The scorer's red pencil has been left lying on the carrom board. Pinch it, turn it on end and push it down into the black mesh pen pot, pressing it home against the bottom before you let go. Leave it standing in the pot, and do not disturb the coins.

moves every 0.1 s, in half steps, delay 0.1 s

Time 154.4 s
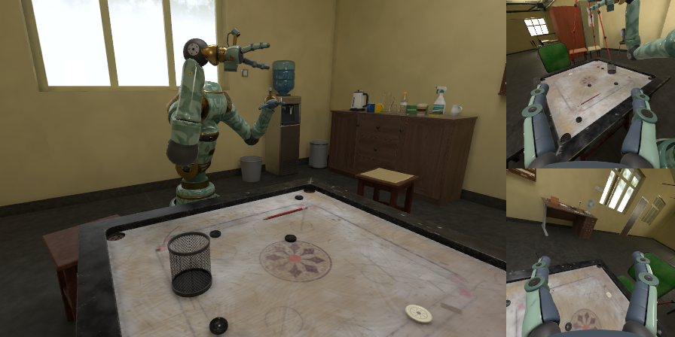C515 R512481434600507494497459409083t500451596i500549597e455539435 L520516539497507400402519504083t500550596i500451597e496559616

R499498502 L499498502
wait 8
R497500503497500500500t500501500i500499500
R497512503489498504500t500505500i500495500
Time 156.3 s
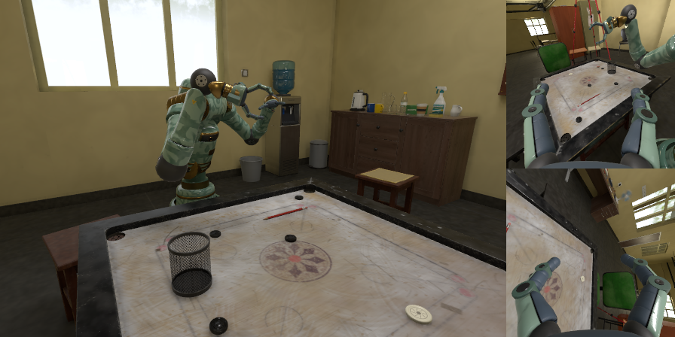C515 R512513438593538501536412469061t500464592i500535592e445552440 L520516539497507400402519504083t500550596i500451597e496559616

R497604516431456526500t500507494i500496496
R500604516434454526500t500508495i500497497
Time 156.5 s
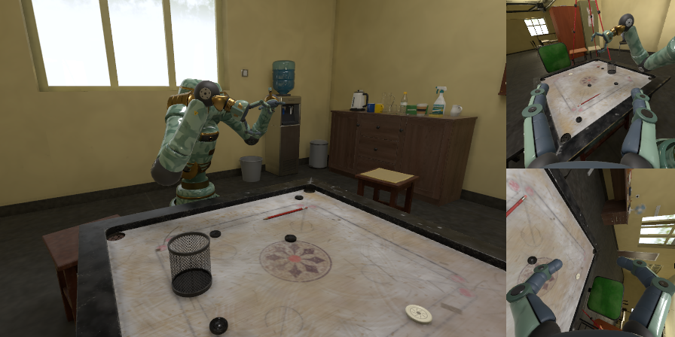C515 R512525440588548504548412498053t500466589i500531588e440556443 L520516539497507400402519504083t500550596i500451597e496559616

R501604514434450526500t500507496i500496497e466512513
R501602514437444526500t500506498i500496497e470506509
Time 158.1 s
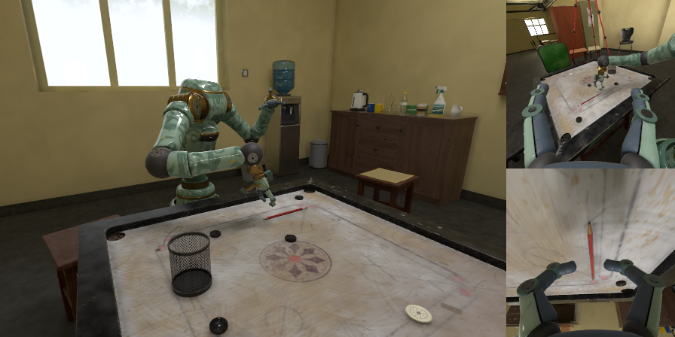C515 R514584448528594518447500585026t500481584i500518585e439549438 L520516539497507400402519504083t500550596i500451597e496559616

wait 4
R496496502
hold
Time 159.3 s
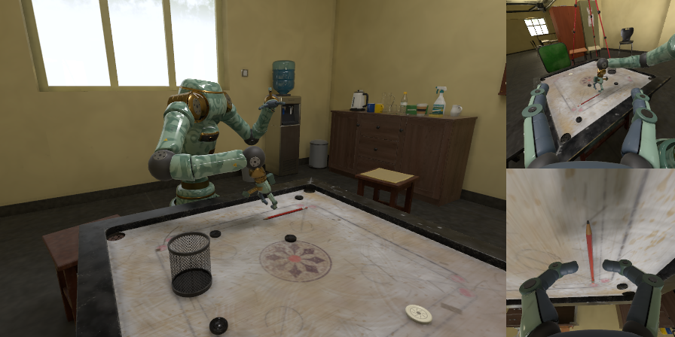C515 R517589450528594518447500585019t500484584i500514584e441552440 L520516539497507400402519504083t500550596i500451597e496559616

R511544509t500499500i500499500
R505530504t500502499i500495498
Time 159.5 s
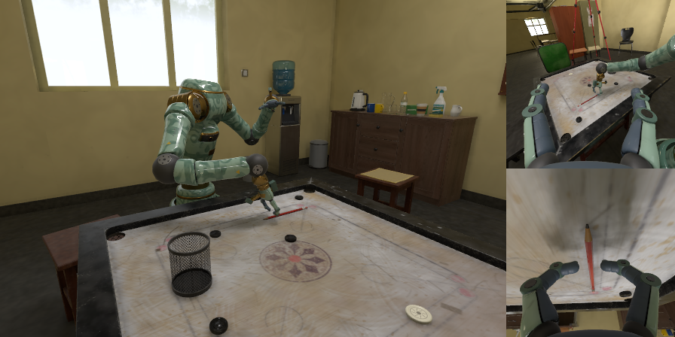C515 R518594451528594518447500585018t500484584i500513583e442554441 L520516539497507400402519504083t500550596i500451597e496559616

R499518502500502500500t500500501i500502502
R499508502
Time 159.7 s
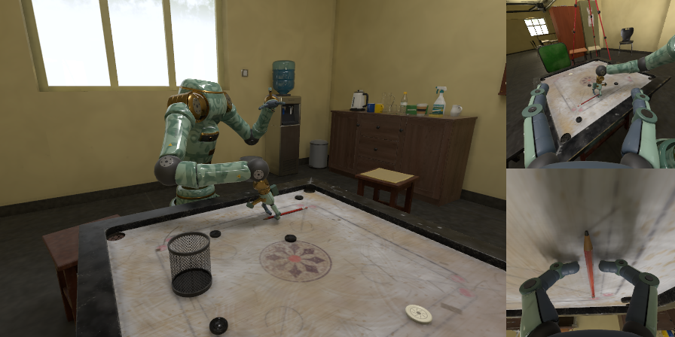C515 R518597451528594518448500585016t500485583i500512583e443556443 L520516539497507400402519504083t500550596i500451597e496559616

R499502502
hold
Rt500504501i500496501
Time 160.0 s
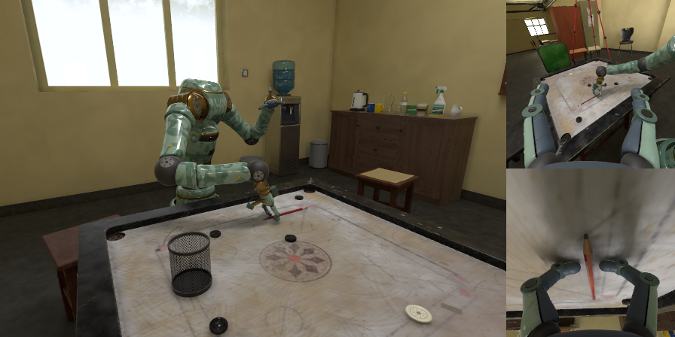C515 R518597451529594517448500585017t500485583i500513584e443556443 L520516539497507400402519504083t500550596i500451597e496559616

hold
Rt500504501i500496501
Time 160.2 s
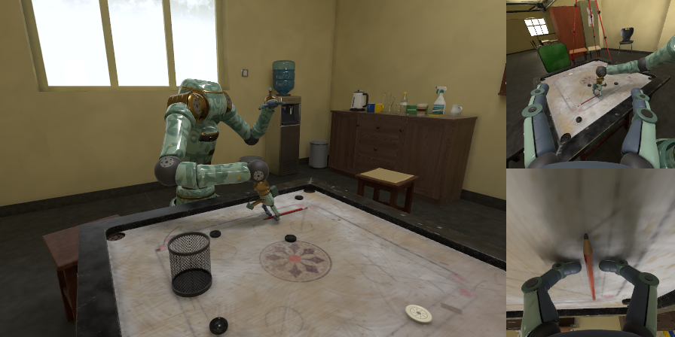C515 R518597451528594517448500585011t500488583i500511584e443556443 L520516539497507400402519504083t500550596i500451597e496559616

Rt500503501i500496501
Ri500496501
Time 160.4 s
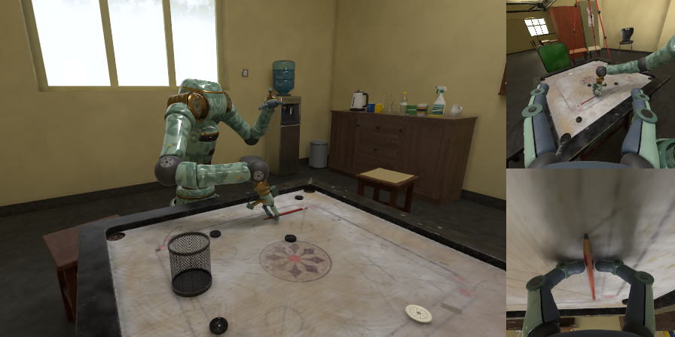C515 R518597451528594517448500585007t500490584i500508584e443556443 L520516539497507400402519504083t500550596i500451597e496559616

Rt500502501i500496501
Rt500498500i500500501
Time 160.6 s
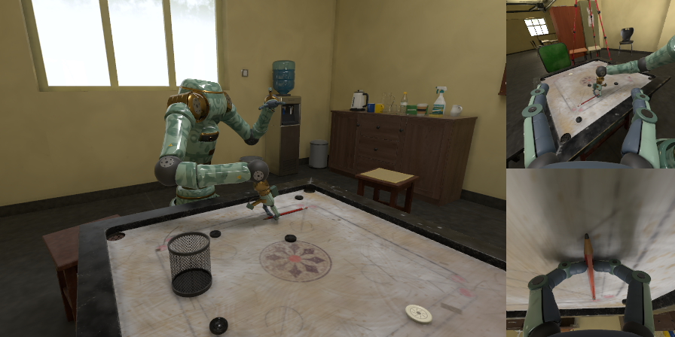C515 R518597451528594517448500585004t500491584i500506584e443556443 L520516539497507400402519504083t500550596i500451597e496559616

Rt500501499i500497498
Rt500502498i500496497
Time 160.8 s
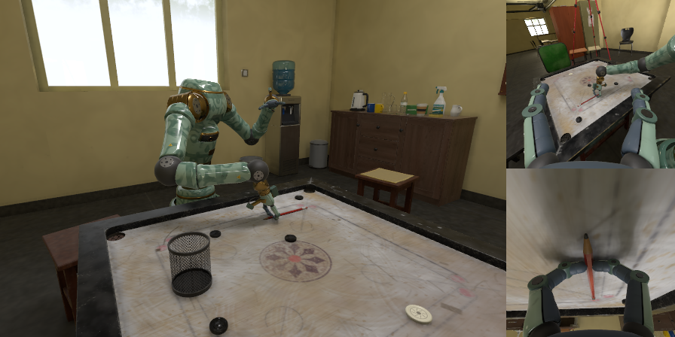C515 R518597451528594517448500585004t500491583i500506584e443556443 L520516539497507400402519504083t500550596i500451597e496559616

Rt500504499i500495498
hold
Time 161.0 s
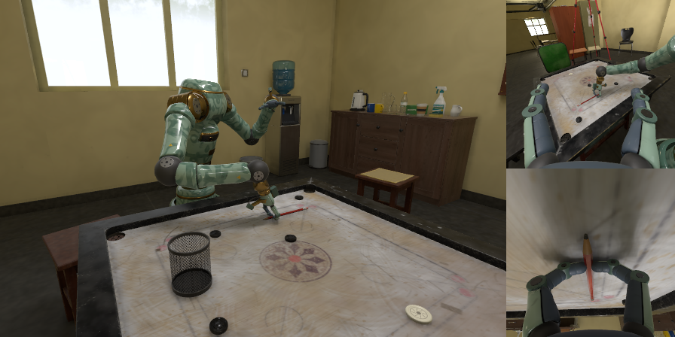C515 R518597451528594517448500585004t500491583i500506583e443556443 L520516539497507400402519504083t500550596i500451597e496559616

Ri500496499
hold
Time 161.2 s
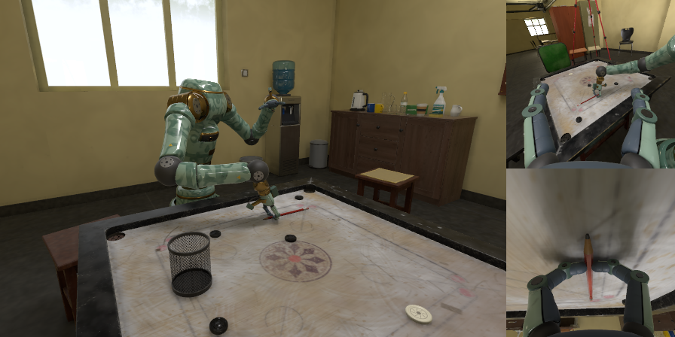C515 R518597451528594517448500585003t500492583i500506584e443556443 L520516539497507400402519504083t500550596i500451597e496559616

R497502500499500502500t500505498i500492496
R497500500496500507500t500511492i500484487
R499498502491500514500t500517485i500477475
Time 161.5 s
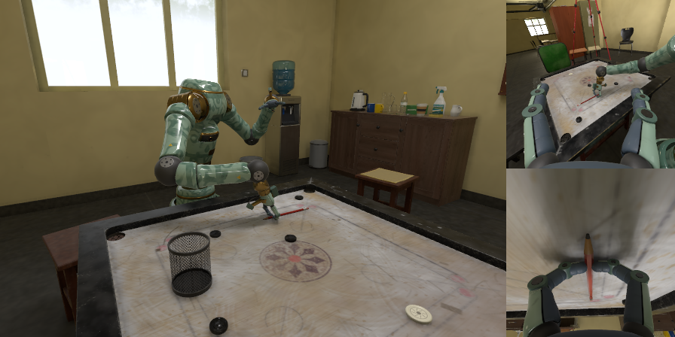C515 R518597451527595517448500585003t500492583i500506584e444556443 L520516539497507400402519504083t500550596i500451597e496559616

R499496502486500523500t500518482i500476470
R499492502483500527500t500516486i500477476
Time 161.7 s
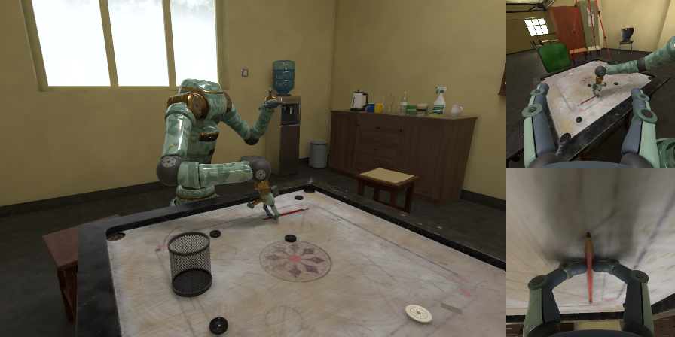C515 R518597451521597513448500585003t500493583i500506584e447556443 L520516539497507400402519504083t500550596i500451597e496559616

R499488502483500527500t500513490i500480483
R497486500483500527500t500509494i500484489
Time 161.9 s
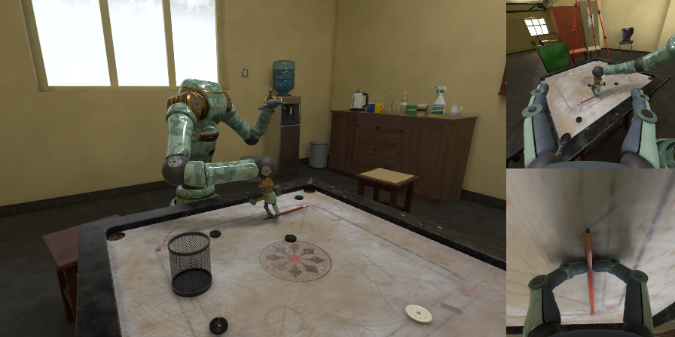C515 R518597451513599508448500585002t500493583i500506584e449556443 L520516539497507400402519504083t500550596i500451597e496559616

R499482502483500527500
R500474500482498524500
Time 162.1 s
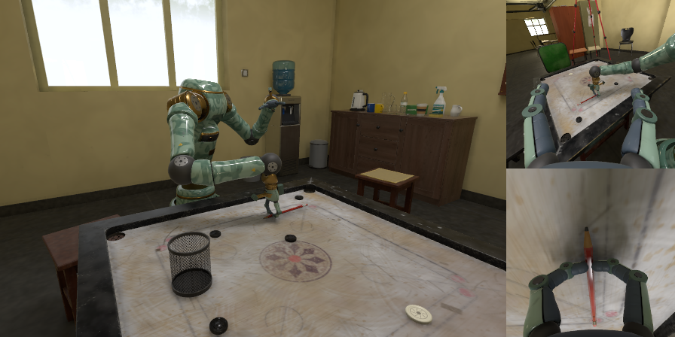C515 R518595451500600500448500585002t500493584i500506585e456555444 L520516539497507400402519504083t500550596i500451597e496559616

R495448496482494519500e535470490
R492424491483492512500e523446472
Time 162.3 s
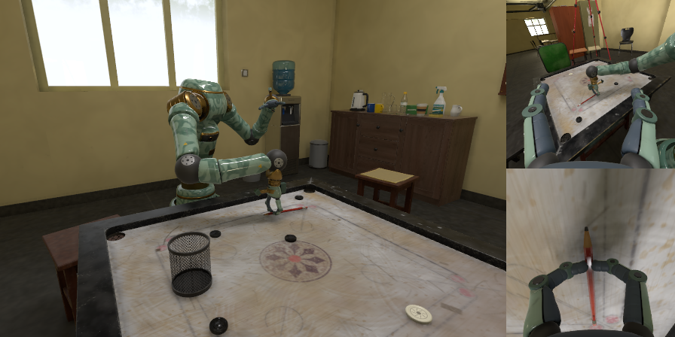C515 R518592450492599493447501585002t500492584i500505585e459552443 L520516539497507400402519504083t500550596i500451597e496559616

R487426484486494507500e511440468
R487442481491496505500e502448473 L497500500
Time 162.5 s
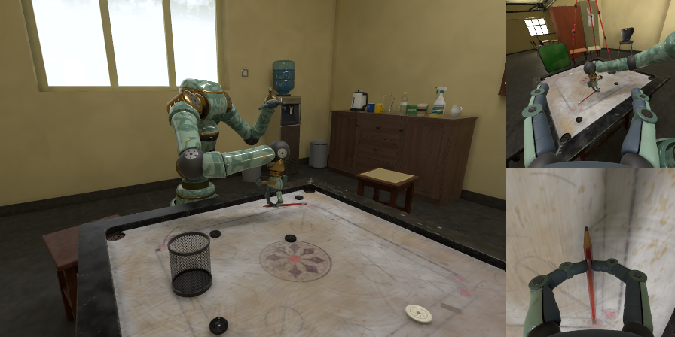C515 R517583449489598487444505583002t500492584i500505585e460546439 L520516539497507400402519504083t500550596i500451597e496559616

R490466487e500470484
hold
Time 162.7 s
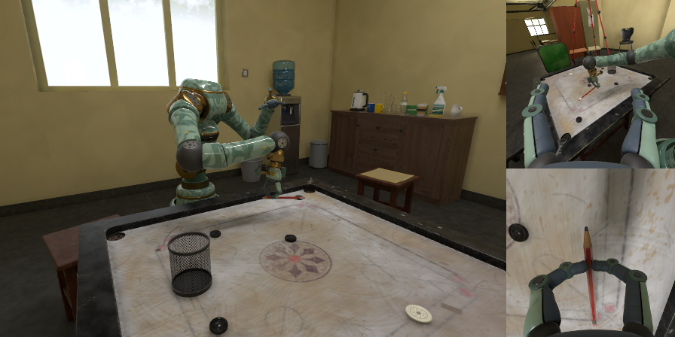C515 R516578447487598484443506582002t500492584i500505585e460542437 L520516539497507400402519504083t500550596i500451597e496559616

hold
hold
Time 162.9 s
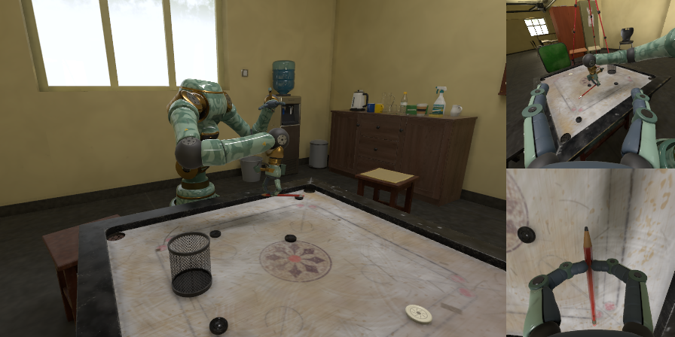C515 R515577447487598484443506582002t500492584i500505585e460542437 L520516539497507400402519504083t500550596i500451597e496560616

R494488495494494501500e501488496
R489474485486490504500e499472489
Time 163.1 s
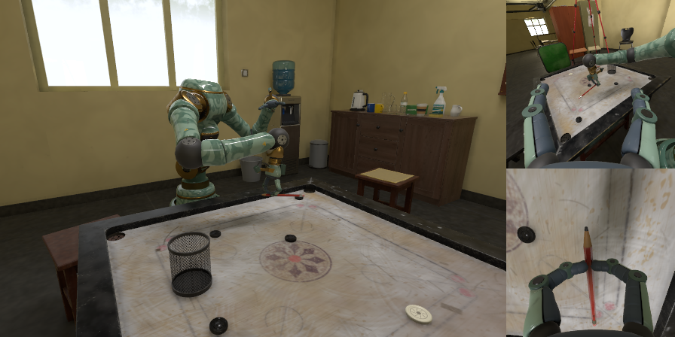C515 R515577446487598483443506582002t500492584i500505585e460542437 L520516539497507400402519504083t500550596i500451597e496560616

R479454469476484506500e495452481
R469438453470478509500e484440476
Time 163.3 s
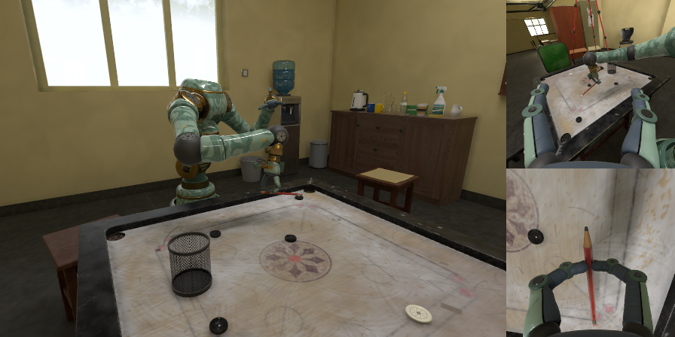C515 R513572443486595473437512577002t500492584i500505585e459536434 L520516539497507400402519504083t500550596i500451597e496560616

R462432442465474510500e471446479
R457434436465474510500i500485486
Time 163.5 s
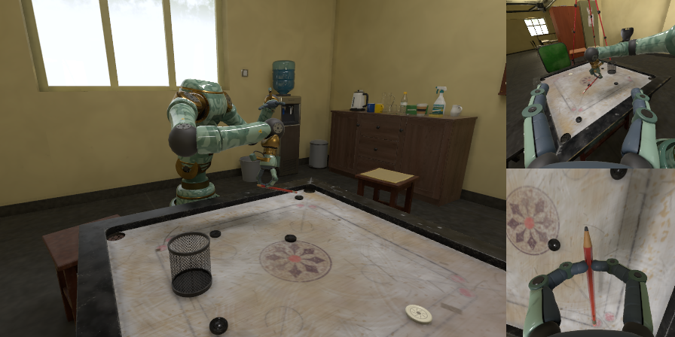C515 R509565436486590460429519568002t500492584i500505585e456529432 L520516539497507400402519504083t500550596i500451597e496559616

R455438429467476509500
R454440428467478509500
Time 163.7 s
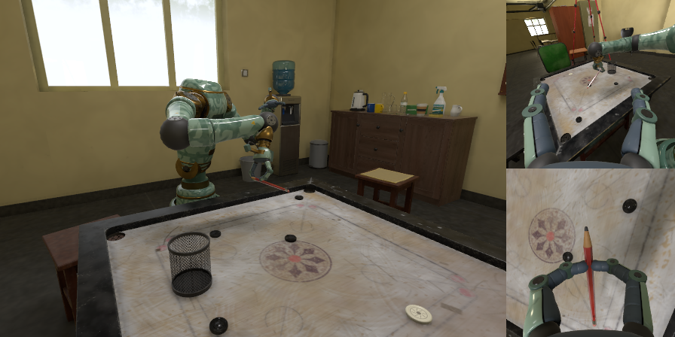C515 R505558428487584448423525559002t500492584i500505585e450525430 L520516539497507400402519504083t500550596i500451597e496559616

R452446426468478510500
R452450424470478509500
